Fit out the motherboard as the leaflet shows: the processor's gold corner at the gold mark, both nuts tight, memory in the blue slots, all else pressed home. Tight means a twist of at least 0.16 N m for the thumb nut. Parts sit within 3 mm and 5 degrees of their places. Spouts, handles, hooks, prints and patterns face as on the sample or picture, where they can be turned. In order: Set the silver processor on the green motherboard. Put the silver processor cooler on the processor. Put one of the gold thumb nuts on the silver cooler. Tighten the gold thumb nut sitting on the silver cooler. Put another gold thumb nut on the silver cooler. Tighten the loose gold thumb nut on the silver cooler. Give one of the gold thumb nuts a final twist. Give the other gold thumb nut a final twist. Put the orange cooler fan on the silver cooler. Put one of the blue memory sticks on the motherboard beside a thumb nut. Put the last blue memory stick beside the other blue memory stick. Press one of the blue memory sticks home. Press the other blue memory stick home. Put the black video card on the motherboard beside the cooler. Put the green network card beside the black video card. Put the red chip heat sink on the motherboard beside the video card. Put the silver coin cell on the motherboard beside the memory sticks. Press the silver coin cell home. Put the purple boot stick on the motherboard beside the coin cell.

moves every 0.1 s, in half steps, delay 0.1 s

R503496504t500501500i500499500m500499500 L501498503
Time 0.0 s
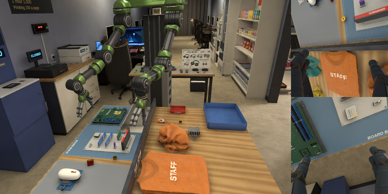C523 R383656568500600500458500409126t500425646i512574647m488574647e416570624 L484642494480588457537548580126t500575645i512426647m488426647e525580583

R499500506497504501500t500509500i500491500m500491500 L509498505497498501500
R493504508494510503500t500512500i500488500m500488500 L521498507495498502500
R488510514490520506500t500511499i500489499m500489499 L548500508492494502500
R482512520485530510500t500510499i500490499m500490499 L578500504491488504500
R478514527483538511500t500511500i500489500m500489500 L606498499488482505500
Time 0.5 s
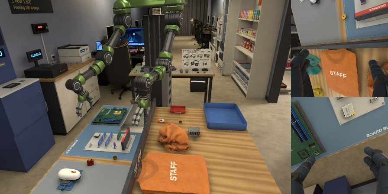C523 R382657569498600497452496412105t500438646i512560647m488560647e416572626 L488642494480586454535550579126t500575645i512426647m488426647e527582585

R477512533483542511500t500512500i500488500m500488500 L625498493488478505500
R478510536482544508500t500512500i500488500m500488500 L635496492489476503500
R481506539482546508500t500512500i500488500m500488500 L639496492492474502500
R481502542483546506500t500512500i500488500m500488500 L642494496492474502500
R486498547483546506500t500512500i500488500m500488500 L641494500492472502500
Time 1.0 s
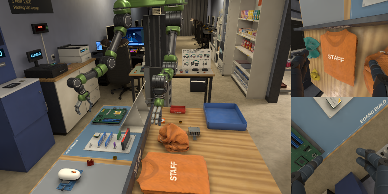C523 R377659575489598487429483432070t500456645i512543647m488543647e419584639 L513642493486582445521557580126t500575645i512426647m488426647e538590593

R491494550482546504500t500506500i500495500m500495500 L641494505493472501500
R497490555482546504500t500522495i500483497m500483497 L641492509493472501500
R500482557483548502500t500506499i500496499m500496499 L641492514494472499500
R506478560484546500500t500520495i500483497m500483497 L640492520493472501500
R503478561486546497500t500492502i500505501m500505501 L637490525494472499500
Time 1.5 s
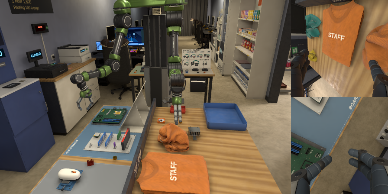C523 R375658585480596480412474461036t500474643i512528645m488528645e425594654 L542641494496579439505561579126t500575645i512426647m488426647e548594599

R498484558492546493500 L637490530494472499500
R491490554497548489500m500509502 L636488536492472498500
R485496551502548485500i500504501 L634490542492472498500
R484498550502546483500 L631488547492472498500
R481498551505546482500 L629488553494472499500
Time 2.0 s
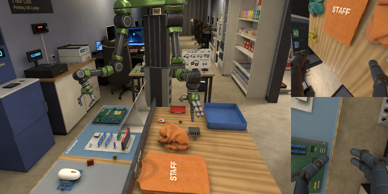C523 R374655596480596483403478493048t500467645i512532646m488532647e430599665 L570639500508576436490565576126t500575645i512426647m488426647e556598606

R480498553505546482500 L626486558494472499500
R481498556507546483500 L624486566495470497500
R481498556507546483500 L621484571493470496500
R480498557510544482500 L618484576493470496500
R477498558510544482500 L612482582493470496500
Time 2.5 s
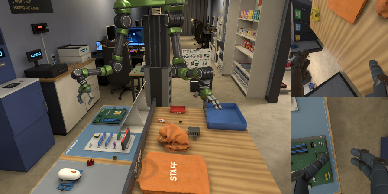C523 R370655606488599492403490524048t500467645i512532647m488532647e428599668 L596636512522573436476568569126t500575645i512426647m488426647e560600615

R476498560510544482500 L608480589493470496500
R479498559509546484500 L601478594493470496500
R479498559509546489500 L595476601493470496500
R480498557506548494500 L587472607491470495500
R481498556504548497500 L577468613492470493500
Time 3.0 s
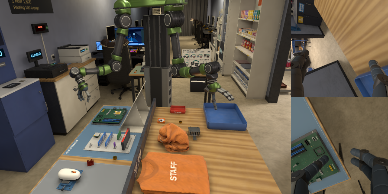C523 R366655618498600501415498552048t500467645i512532647m488532647e426600671 L617632530536569438465572560126t500575645i512426647m488426647e561603625

R482498554501550498500 L560462615490474492500
R483498552500550500500 L538458613490476492500
R483500552500550500500 L519458595490482492500
R483500552502550501500 L503464570494488494500
R483500552502550501500 L497476542496494495500
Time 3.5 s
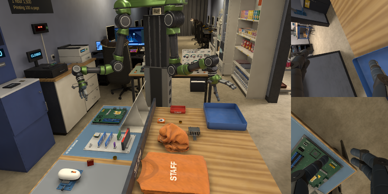C523 R362655629499600502438498578048t500467645i512532647m488532647e430601677 L627624552549563440459577548126t500575645i512426647m488426647e555604637

R483498552502550501500
R483498552501548503500 L500496509
R483498552501548503500
R483498552501548503500
R483498552500550500500
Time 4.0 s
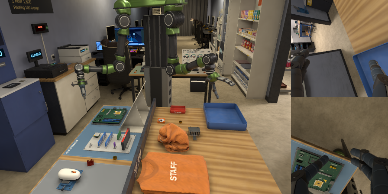C523 R358655639500600503468497595048t500467645i512532647m488532647e434603681 L626622555551562441459578547126t500575645i512426647m488426647e552604641

R483498552500550500500
R482498554500550500500
R483498552502550501500
R484498553502550501500
R486498547502544501500
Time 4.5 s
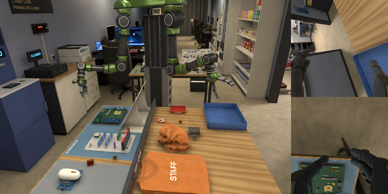C523 R355655649501600503503497600048t500467645i512532647m488532647e438603684 L626622555551562441459578547126t500575645i512426647m488426647e552604641

R488498539502536501500
R492500527500524500500
hold
hold
hold
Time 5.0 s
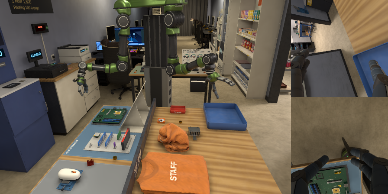C523 R353655656502600503523496597048t500467645i512532647m488532647e441604685 L626622555551562441459578547126t500575645i512426647m488426647e552604641

hold
hold
hold
R503498504
L503498504
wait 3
R502498501 B500500501
B499500505
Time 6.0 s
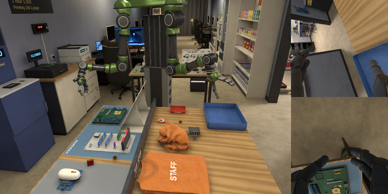C523 R353654656501600504523496597048t500467645i512532647m488532647e441604685 L626622555551562441459578547126t500575645i512426647m488426647e552604641

B497499514
B494498524
B492497533
B490496542
B489495550
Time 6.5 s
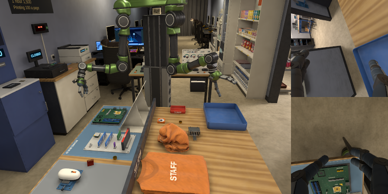C523 R355654648501600504517496598048t500467645i512532647m488532647e441604683 L634622565555562444456578544126t500575645i512426647m488426647e555604646

L501500503 B487494558
B485494564
B484493570
B483493575
B482492579
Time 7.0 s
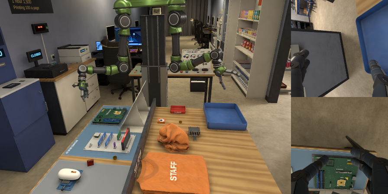C523 R366654623500600504495496600048t500467645i512532647m488532647e442604676 L657622603566562457448578534126t500575645i512426647m488426647e561604664

B482492581
B482492582
B481492583
B481492582
B482492580
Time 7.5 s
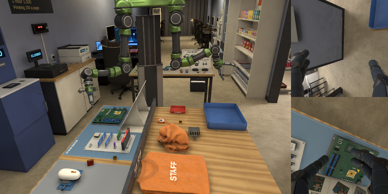C523 R390654593499600504466496594048t500467645i512532647m488532647e447604667 L673622661575562479440578517126t500575645i512426647m488426647e564604691

B483492577
B483493573
B485494567
B486494561
B488495555
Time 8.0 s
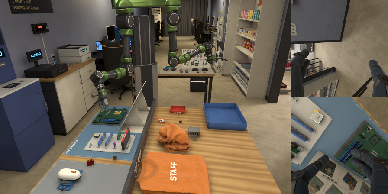C523 R416654575498600504443496582048t500467645i512532647m488532647e453604659 L673622712578562498438578501126t500575645i512426647m488426647e559604715

B489496547
B491497538
B493497529
B496498520
B498499510
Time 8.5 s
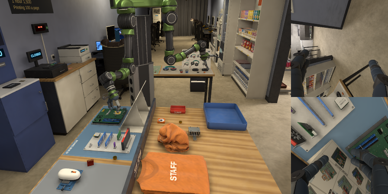C523 R437654566498600503429496570048t500467645i512532647m488532647e457604656 L664622748577562513439578489126t500575645i512426647m488426647e553604728

hold
hold
hold
hold
hold
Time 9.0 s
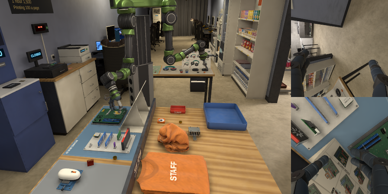C523 R440654565498600503428496569048t500467645i512532647m488532647e458604656 L663622751577562515439578488126t500575645i512426647m488426647e552604730

R490504497500506500500
R480512491500514500500
R465522481500526500500
R453532474500536500500
R444536469500544500500
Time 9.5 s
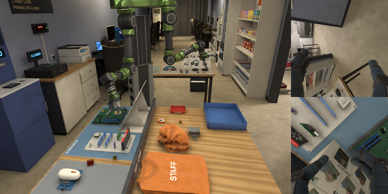C523 R437656563498600503432496573048t500467645i512532647m488532647e457604655 L663622751577562515439578488126t500575645i512426647m488426647e552604730

R438540468500546500500
R439538466499546502500
R439540466499546502500
R439538466499548502500
R439540466499548502500
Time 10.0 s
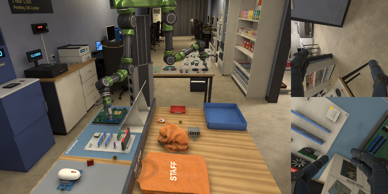C523 R425664556499600504458496591048t500467645i512532647m488532647e454602649 L663622751577562515439578488126t500575645i512426647m488426647e552604730

R439538466499548502500
R439540466499546502500
R439540466499546502500
R440540467499546502500
R442542468499544502500
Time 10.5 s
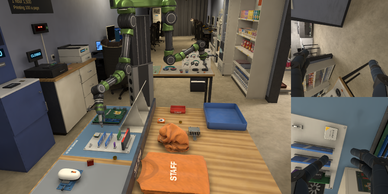C523 R413672549500600505490495599048t500467645i512532647m488532647e449600640 L663622751577562515439578488126t500575645i512426647m488426647e552604730

R447544471499542502500
R461542481500530500500
R476536489500518500500
R489524499
hold
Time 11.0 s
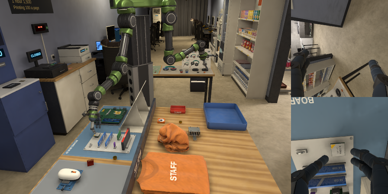C523 R404681544501600505515495599048t500467645i512532647m488532647e443595630 L663622751577562515439578488126t500575645i512426647m488426647e552604730

hold
hold
hold
hold
R502506501
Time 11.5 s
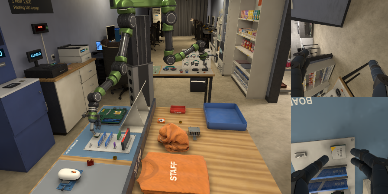C523 R403683544501600505516495599048t500467645i512532647m488532647e443595630 L663622751577562515439578488126t500575645i512426647m488426647e552604730

R502516501501500503500
R502524501
R500530500
R500530500
R501526503
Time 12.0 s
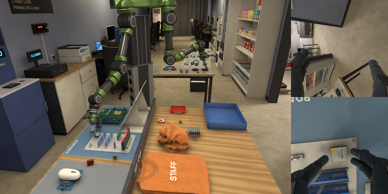C523 R404687543500600505516495598048t500467645i512532647m488532647e442594628 L663622751577562515439578488126t500575645i512426647m488426647e552604730

R501516503
hold
hold
Rt500504500i500496500m500496500
Rt500505500i500495500m500495500
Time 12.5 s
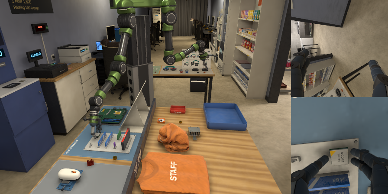C523 R404690543500600505516495598048t500467645i512532647m488532647e441593626 L663622751577562515439579488126t500575645i512426647m488426647e552604730

Ri500495500m500495500
Rt500505500i500495500m500495500
Rt500505500i500495500m500495500
Rt500499500i500495500m500495500
Rt500503499i500498499m500497499
Rt500508498i500495498m500494498
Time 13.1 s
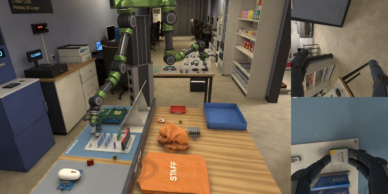C523 R404690543500600505516495599036t500473646i512526647m488526647e441593626 L663622751577562515439578488126t500575645i512426647m488426647e552604730

Rt500514496i500492497m500492497
Rt500514496i500491498m500491498
Ri500491498m500490498
hold
Ri500490497m500490497
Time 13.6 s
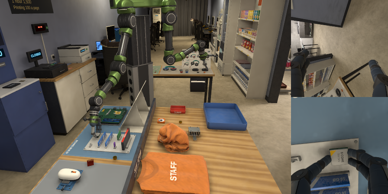C523 R404690543500600505516495599034t500475645i512525646m488525647e441593626 L663622751577562515439578488126t500575645i512426647m488426647e552604730

hold
hold
R499496502
R499492502
R499484502
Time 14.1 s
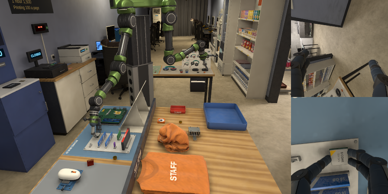C523 R404690543500600505516495599033t500475645i512525646m488525646e441593626 L663622751577562515439578488126t500575645i512426647m488426647e552604730

R498478504500498500500
R494474506500490500500
R491472513500478500500
R484478521500466500500
R479486525500458500500
